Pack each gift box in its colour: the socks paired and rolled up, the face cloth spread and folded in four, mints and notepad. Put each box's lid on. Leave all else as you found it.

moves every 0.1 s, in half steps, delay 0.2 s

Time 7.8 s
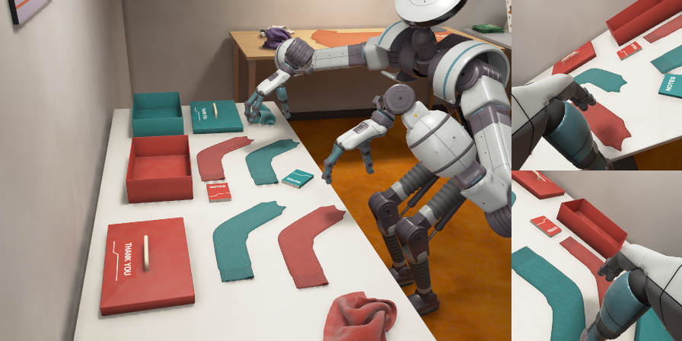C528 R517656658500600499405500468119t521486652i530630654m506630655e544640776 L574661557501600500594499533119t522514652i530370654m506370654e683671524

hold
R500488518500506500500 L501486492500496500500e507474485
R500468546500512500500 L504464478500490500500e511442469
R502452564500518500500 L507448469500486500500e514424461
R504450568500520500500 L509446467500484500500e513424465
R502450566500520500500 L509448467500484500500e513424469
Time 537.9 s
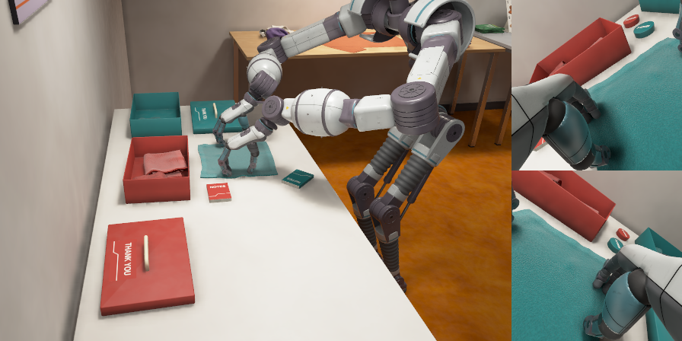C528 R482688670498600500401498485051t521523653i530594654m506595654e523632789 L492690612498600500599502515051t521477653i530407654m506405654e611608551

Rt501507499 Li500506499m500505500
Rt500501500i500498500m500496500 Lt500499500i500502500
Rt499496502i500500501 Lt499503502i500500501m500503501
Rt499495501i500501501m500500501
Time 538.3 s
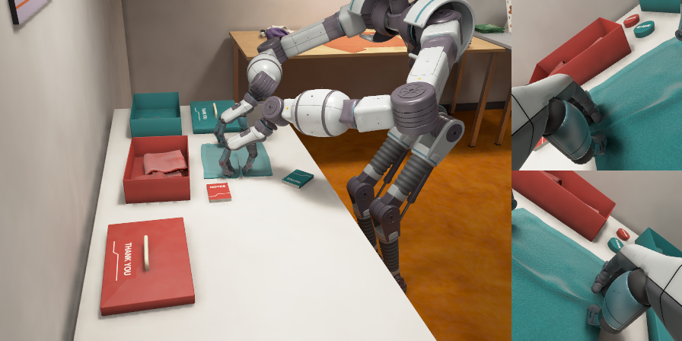C528 R482688670497600500401497485024t522540650i530583653m506587653e523632789 L491690612497600500599503515025t523460650i530417653m506412653e611608551

Rt499493502i500503501m500501501 Lt499506502i500498501m500500501
Ri500504501m500502501 L500504500500500498500t499508502i500498501m500501501
Rt500498501i500501500m500500501 Lt499502501i500499501
Rt500503500i500497500m500499500 Lt500497500i500502500m500502500
hold
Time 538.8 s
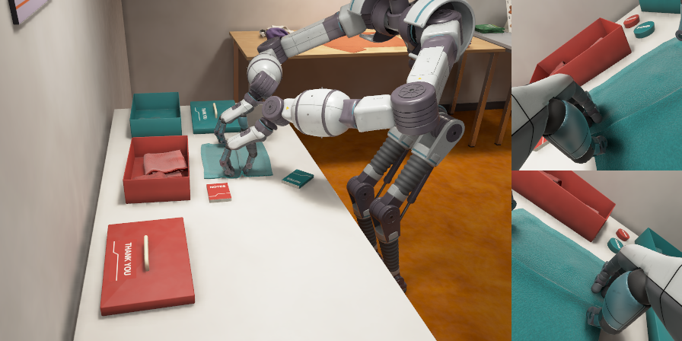C528 R482688670497600499401497485028t522537652i530585654m506586654e523632789 L491690612498600500599502515028t522463652i530416654m506414654e611608551

Rt501508498i500494499m500497499 Lt501492499i500505499m500503499
Rt501513497i500491498m500495499 L500506498t501491498i500506499m500504499
Rt501512497m500495499 Lt501487497i500508498m500505499
Rt501509498i500494499m500496499 Lt501488497i500508498m500505499
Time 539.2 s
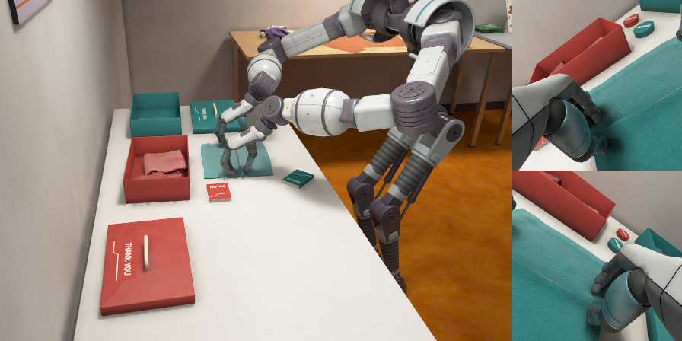C528 R482688670497600499401497485024t522539652i530582654m506585654e523632789 L492690612498600500599502515024t522461652i530418654m506416654e611608551

Rt500505498i500496499m500497499 Lt500491497i500507498m500504499
Rt500505499i500496499m500497500 Lm500503499
Rt500504499 Lt500499500i500503500m500502500
Rt500503500i500497500 Lt499502501i500501501m500500501
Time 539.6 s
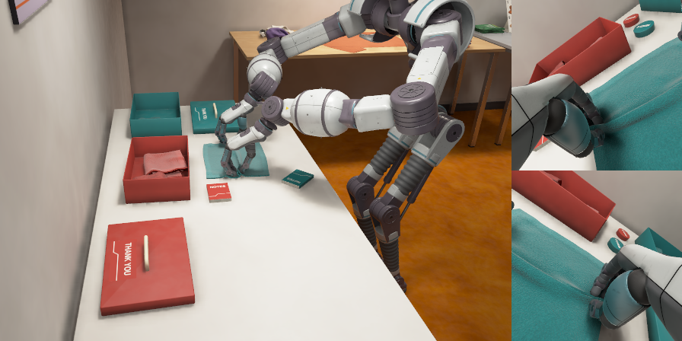C528 R482689670497600499401497485007t523550649i530575652m506579653e523632789 L491690612498600500599502515006t523450650i530425653m506421653e611608551

Rt500501500 Lt499503502i500500501
Rt499499501i500499500 Lt499504502
Rt499497501 Li500499500
Rt499495502i500501501m500500501 Lt499504501
Rt499495502i500502501m500501501 Li500498501m500500501
Rt499499500i500500501m500500501 Lt500501500i500501500m500501500
Rt500507498i500495499m500497499 Lt501494499i500505499m500503500
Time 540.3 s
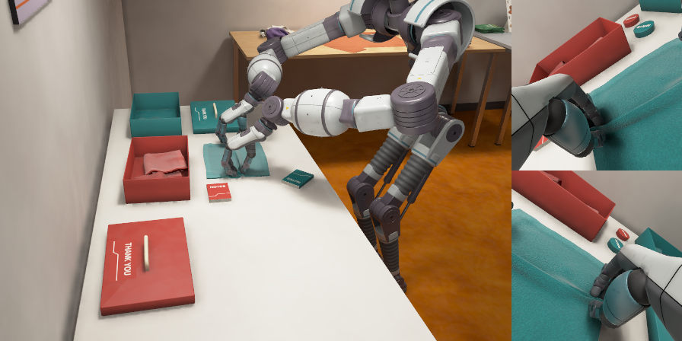C528 R482688670497600499401497485009t522547651i530575653m506578653e523632789 L491690612498600500599502515009t522453652i530425653m506422653e611608551

Rt501512496i500492497m500495498 Lt501488496i500509497m500505498
Lt501488496
Ri500493498 Lt501489496i500508498m500504499
L500504500
hold
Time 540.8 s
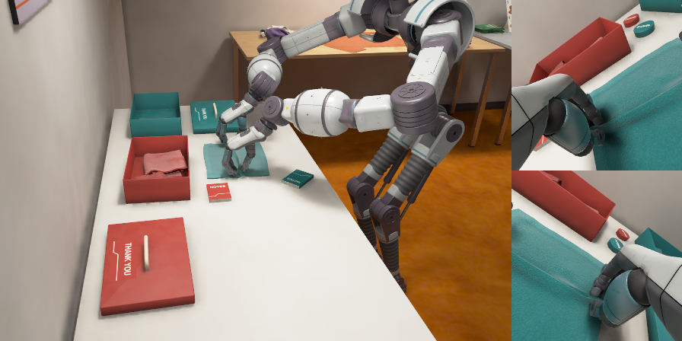C528 R482688670497600499401497485004t522550651i530574653m506575653e523632789 L491690612498600500599502515003t522450651i530427653m506426652e611608551

Rm500498500 Lm500502500
Li499508497
Rt501510497 Lt501489496
Ri499492498m500498500
hold
Rm500497499
Rt501511496i500491497m501496499 Lm500502499
hold
R500500502 L500500498
R500490502m500497499 L500488498
R498480500 L500478500
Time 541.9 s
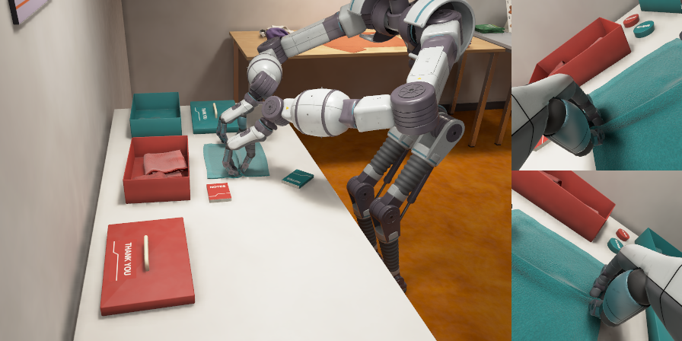C528 R482688670497600499401497485003t522550651i530573654m506573653e523632789 L491690612498600500599502515002t522450651i529428654m506428653e611608551

R498474500 L500474500
R506466501e492482501 L506468501
R518454502500502498500e490478503 L516456503500500498500
R524444504500502496500e490478501 L524444504500500496500
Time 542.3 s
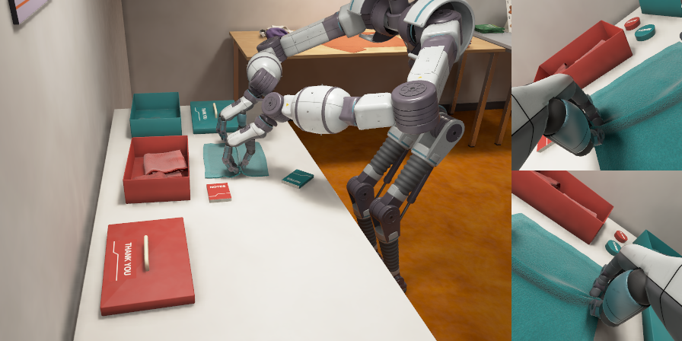C528 R481685670497600500401497485003t523550651i530573654m506573653e522631789 L491686612498600500599502515001t522449651i529428653m506428653e611606551

R528444503502500496500e492480501 L529442505
R531444505501500494500e490478501 L533444505501500494500
R539446506503500492500 L539446504501500490500
R547450508503500488500 L547452506501500488500
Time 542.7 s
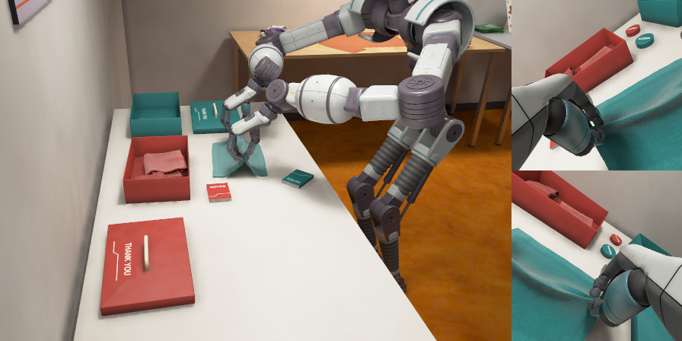C528 R486674671499600500401499486003t523550651i530573654m506573653e520626790 L496675613499600499599501515001t522449651i529428653m506428653e614601548

R549448506503500488500 L549448508503500488500e521464486
R547454506503500488500 L547454508503500486500e515462489
R543466506503500488500 L543464506501500486500
R537476507503500488500t501512496 L539478506501500486500
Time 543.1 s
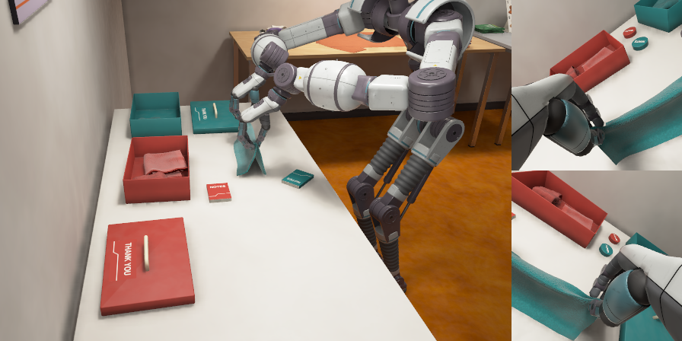C528 R496662672506600501401506486003t523550651i530573654m506572653e519622790 L506664614506600501599493515001t522449651i529428653m506428653e619594545

R535478505503500488500 L535480507503500488500
R530482503503500488500 L528482503503500490500
Ri500491497 L516490501
hold
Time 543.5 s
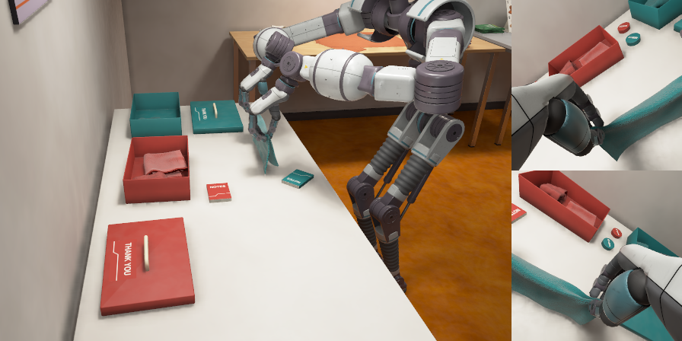C528 R506655674515599502402515486003t523550652i530573654m506572653e518621789 L516657616516599502597484515001t522449651i529428653m506428652e622589543

hold
hold
R500500500
hold
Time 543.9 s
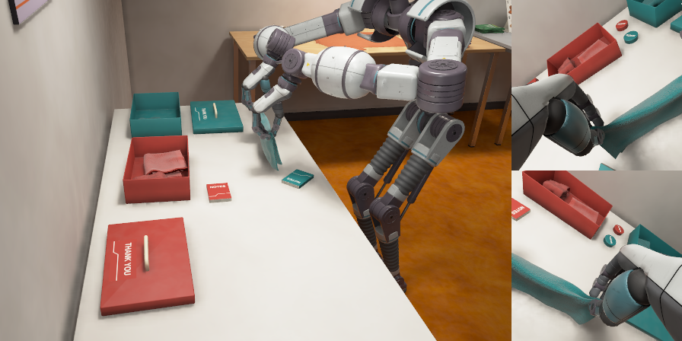C528 R507655674517598503403517486003t523549652i530573654m506572653e517621788 L517656616518598503597482515001t522449651i529428653m506428652e622589543

hold
hold
hold
hold
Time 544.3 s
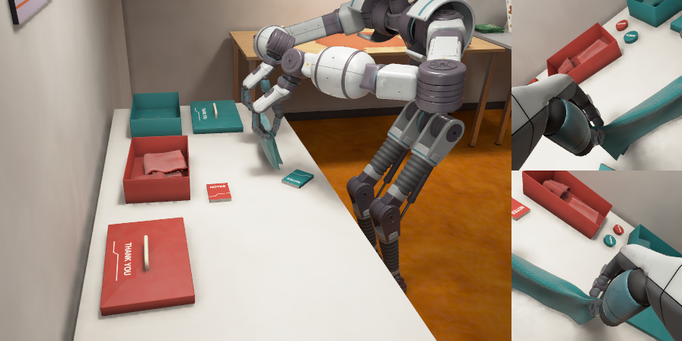C528 R507654674517598503403517486003t523549652i530573654m506572653e517621788 L517656616518598503597482515001t522449651i529428653m506428652e622589543

hold
hold
hold
hold
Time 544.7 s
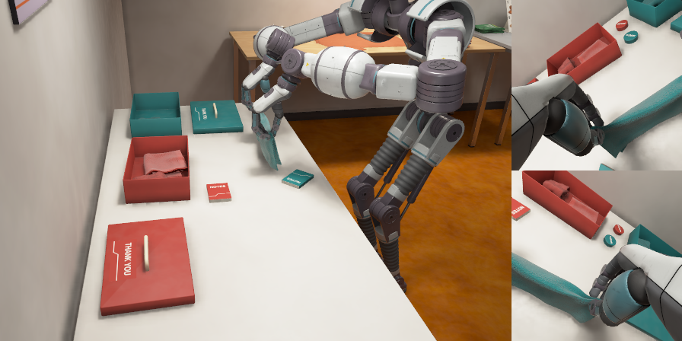C528 R507655674517598503403517486003t523549652i530573654m506572653e517621788 L517656616518598503597482515001t522449651i529428653m506428652e622589543

hold
hold
hold
hold
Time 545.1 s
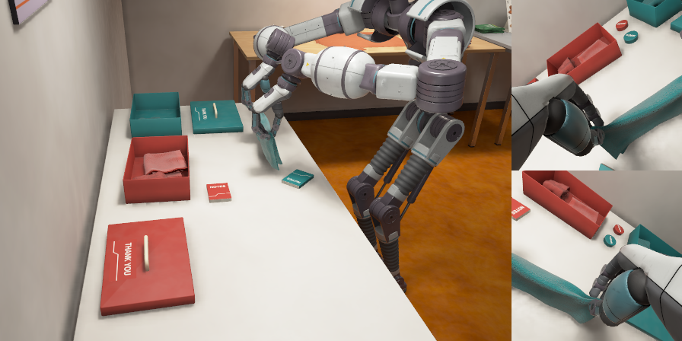C528 R507655674517598503403517486003t523549652i530573654m506572653e517621788 L517656616518598503597482515001t522449651i529428653m506428652e622589543

hold
hold
hold
hold
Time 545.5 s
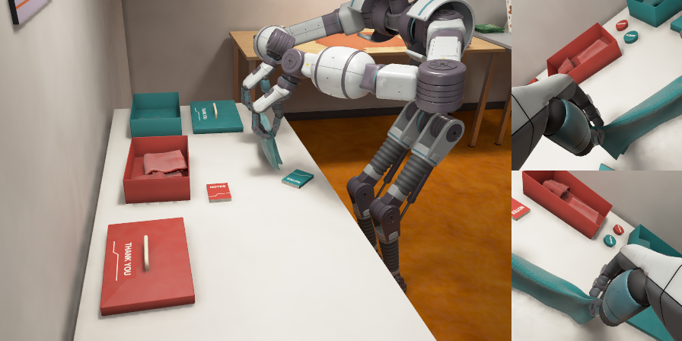C528 R507655674517598503403517486003t523549652i530573654m506572653e517621788 L517656616518598503597482515001t522449651i529428653m506428652e622589543

hold
hold
hold
hold
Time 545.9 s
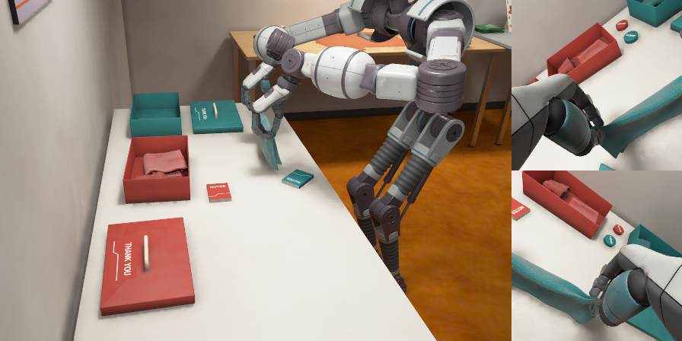C528 R507655674517598503403517486003t523549652i530573654m506572653e517621788 L517656616518598503597482515001t522449651i529428653m506428652e622589543

hold
hold
hold
hold
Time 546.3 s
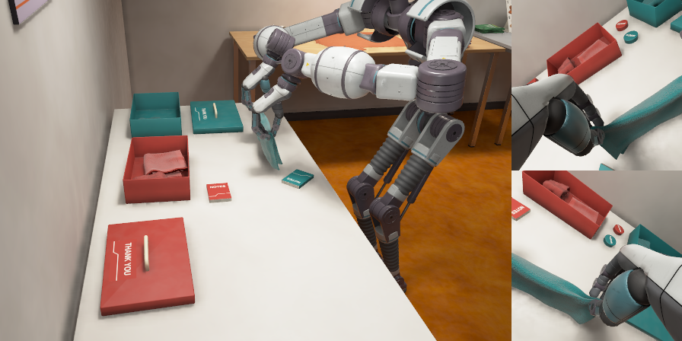C528 R507655674517598503403517486003t523549652i530573654m506572653e517621788 L517656616518598503597482515001t522449651i529428653m506428652e622589543

hold
hold
hold
hold
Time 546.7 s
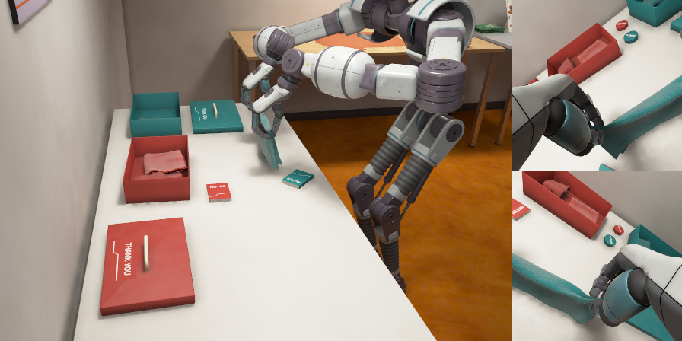C528 R507655674517598503403517486003t523549652i530573654m506572653e517621788 L517656616518598503597482515001t522449651i529428653m506428652e622589543

hold
hold
hold
hold
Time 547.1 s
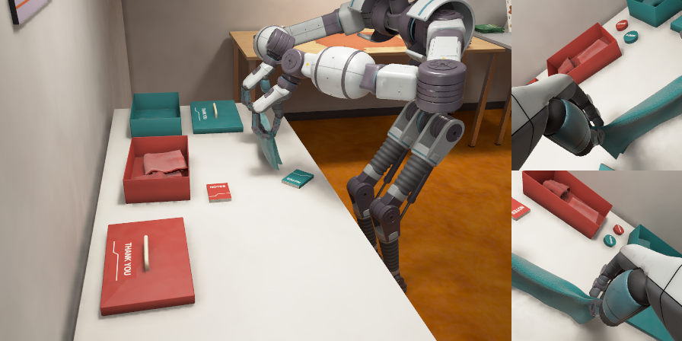C528 R507655674517598503403517486003t523549652i530573654m506572653e517621788 L517656616518598503597482515001t522449651i529428653m506428652e622589543

R480514504500500496500e501496510 L478514504500500496500
R459530508501500492500 L458528506501500492500
R447538509501500490500 L448536507501500490500
R446538507499500490500 L446536505501500490500
